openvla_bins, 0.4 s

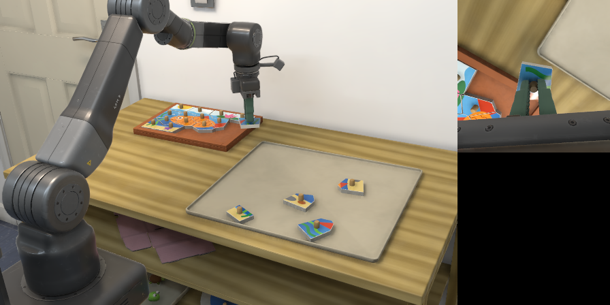R 57 -101 1568, 6 90 44, 15 43 -89, 11. Base. Camera 683, -5 -90 -44

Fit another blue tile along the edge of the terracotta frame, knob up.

105 109 187 130 175 150 17 128 128 128
